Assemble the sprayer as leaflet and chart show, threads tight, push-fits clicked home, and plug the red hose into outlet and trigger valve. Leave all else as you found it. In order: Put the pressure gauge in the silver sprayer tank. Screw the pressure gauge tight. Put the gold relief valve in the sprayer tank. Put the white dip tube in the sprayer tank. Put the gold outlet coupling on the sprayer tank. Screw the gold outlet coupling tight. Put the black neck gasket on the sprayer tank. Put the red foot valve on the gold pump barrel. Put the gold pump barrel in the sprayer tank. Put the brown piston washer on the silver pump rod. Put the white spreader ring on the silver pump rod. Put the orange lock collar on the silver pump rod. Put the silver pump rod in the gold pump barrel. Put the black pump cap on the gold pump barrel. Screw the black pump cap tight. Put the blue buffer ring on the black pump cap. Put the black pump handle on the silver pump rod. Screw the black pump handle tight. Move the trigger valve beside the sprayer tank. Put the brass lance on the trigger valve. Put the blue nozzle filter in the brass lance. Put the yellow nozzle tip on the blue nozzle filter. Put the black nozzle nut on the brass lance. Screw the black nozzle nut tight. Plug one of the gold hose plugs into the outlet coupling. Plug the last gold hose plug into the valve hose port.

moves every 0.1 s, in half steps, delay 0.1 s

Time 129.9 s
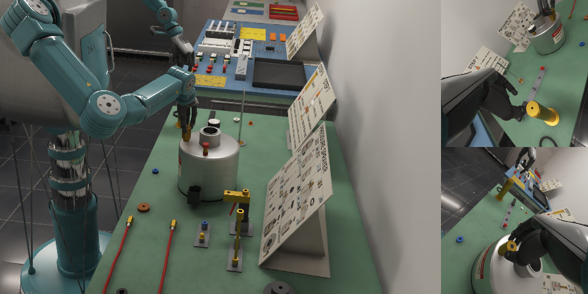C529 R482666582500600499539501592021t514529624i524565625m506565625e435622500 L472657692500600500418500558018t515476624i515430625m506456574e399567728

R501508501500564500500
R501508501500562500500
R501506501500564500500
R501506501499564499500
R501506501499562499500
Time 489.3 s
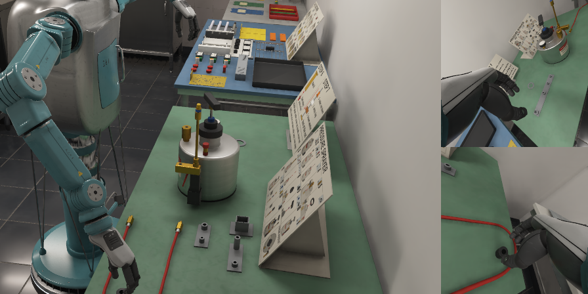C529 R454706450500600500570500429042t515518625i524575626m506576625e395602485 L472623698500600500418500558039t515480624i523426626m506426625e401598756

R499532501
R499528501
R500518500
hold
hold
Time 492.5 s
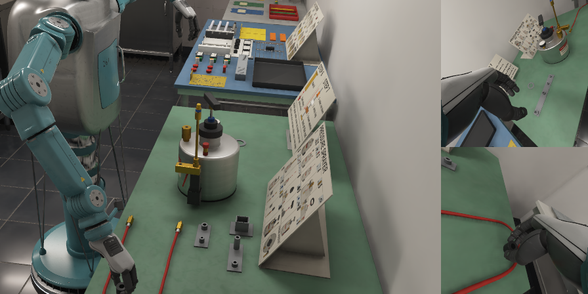C529 R454709450500600500570500429019t515530624i524563625m506565625e396604486 L472623698500600500418500558039t515480624i523426626m506426625e401599756

B510495500
B511495500
hold
hold
hold
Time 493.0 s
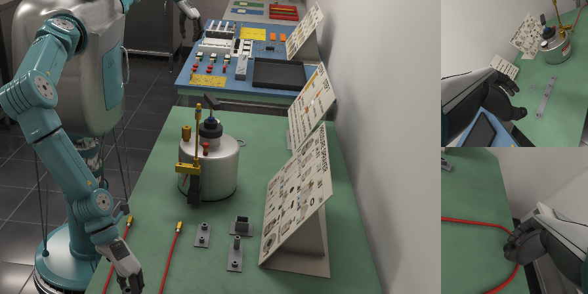C529 R458709447500600500570500429019t515530624i524563625m506565625e400604483 L477623695500600500418500558039t515480624i523426626m506426625e405599753

hold
hold
hold
hold
R500454500
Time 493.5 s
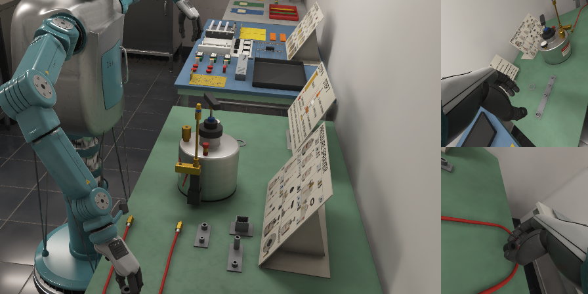C529 R457709447500600500570500429019t515530624i524563625m506565625e400604483 L476623696500600500418500558039t515480624i523426626m506426625e404599754

R501408499
R497390500
R497392503
R499392501
R500392503
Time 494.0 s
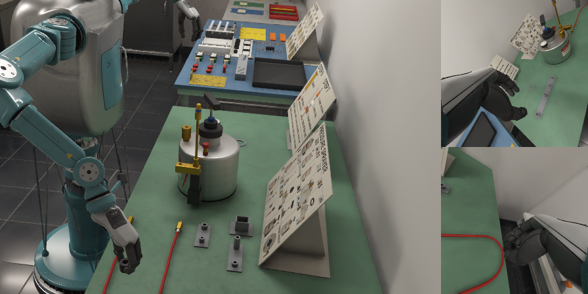C529 R457685448501600500570500429019t515530624i524563625m506565625e384597483 L476623695500600500418500558039t515480624i523426626m506426625e404598754

R502400507500492500500
R505414515500480500500
R509438528501462501500
R515458542501448501500
R520470549500438500500t502510497m500495498
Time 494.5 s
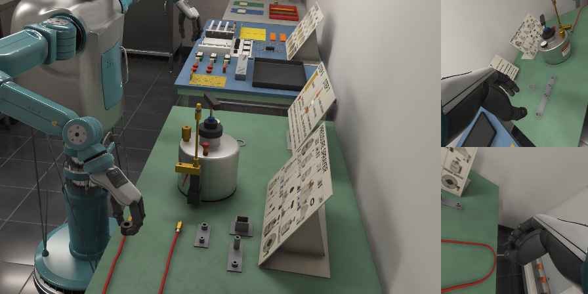C529 R458662452500600500583500444019t515530624i524563625m506565625e372593486 L476623696500600500418500558039t515480624i523426626m506426625e404599754

R520474555500434500500
R520476555501432499500
R520478555501430499500
R520478555500430500500
R520478555500432500500
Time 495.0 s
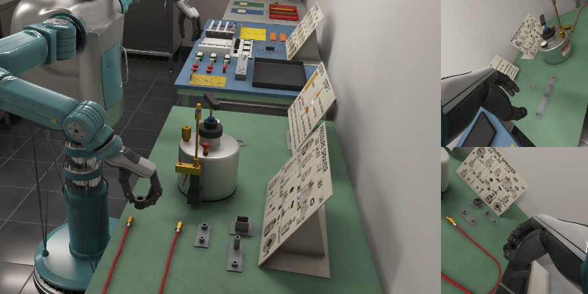C529 R463655467500600500600500502019t516530624i524563625m506565625e372593486 L476623695500600500418500558039t515480624i523426626m506426625e404599754

R522476556500432500500
R520476555500432500500
R520476555501432501500
R520476555501432501500
R520478555500432500500
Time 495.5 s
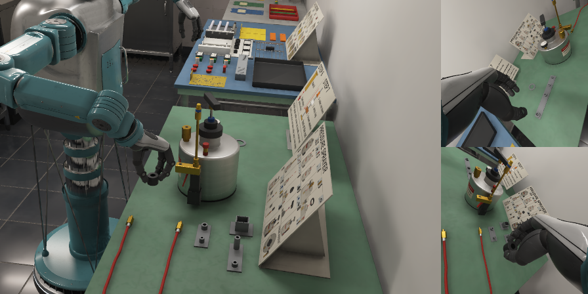C529 R469649482500600501579500561019t516530624i524563625m506564625e382594483 L476623695500600500418500558039t515480624i523426626m506426625e404599754

R520478555500432500500
R520476555501432501500
R520476555501432501500
R520476555500432500500
R520476555500434500500e577488509
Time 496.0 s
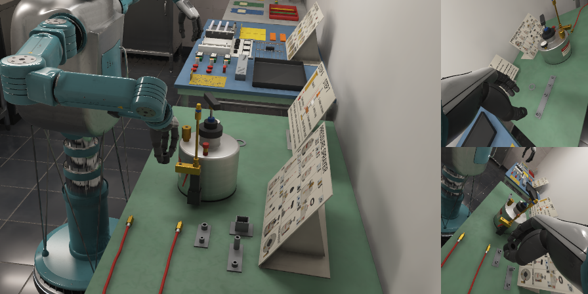C529 R474643496499600501527499596019t516530624i524563625m506564625e400594483 L476623695500600500418500558039t515480624i523426626m506426625e405598754

R520478555500434500500
R522476556500432500500
R520478555500432503500
R520476555499434501500e582482530
R520476555499434501500e575480534
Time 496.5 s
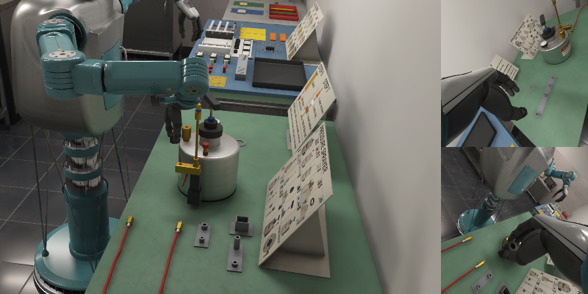C529 R479636511498600501465499594019t516530624i524563625m506564625e421592487 L476623695500600500418500558039t515480624i523426626m506426625e405599754

R519476556500434500500e572486537
R519478556500432500500e571488542
R522476556500432500500e568478547
R522476556500434503500e561452555
R519476556499434501500e554432562 Le499498501
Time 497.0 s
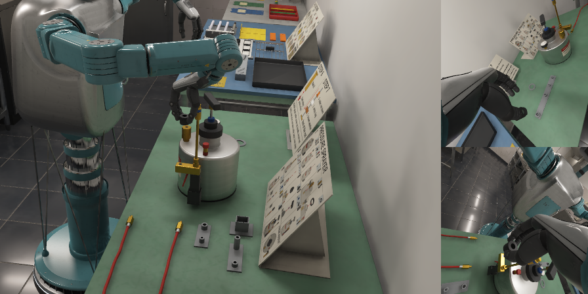C529 R485630526498600500417499555019t516530624i524563625m506564625e439587498 L476623695500600500418500558039t515480624i523426626m506426625e405599754

R519476556500434500500e549426568
R520476555500432500500e542432572
R520474555500432500500e535434577
R519478553500434500500e531446575
R519488550500440500500e525464564
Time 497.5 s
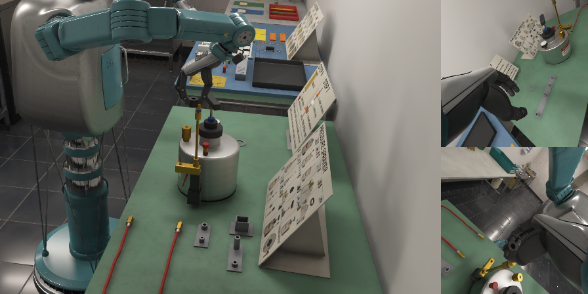C529 R490623541498600498400498496019t516530624i524563625m506564625e452569517 L476623695500600500418500558039t515480624i523426626m506426625e404598754

R514500541500450500500e523484549
R508504524500470500500t500510498i498493498
R503502508
hold
hold
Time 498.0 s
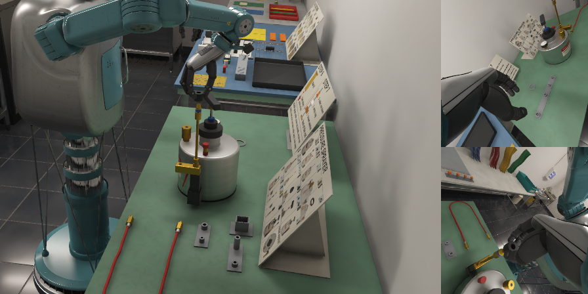C529 R492623548498600497406498466019t515529624i523563625m506564625e456564527 L476623695500600500418500558039t515480624i523426626m506426625e404598754

R500510500
R501520499
R501526499
R501522499
R501514499
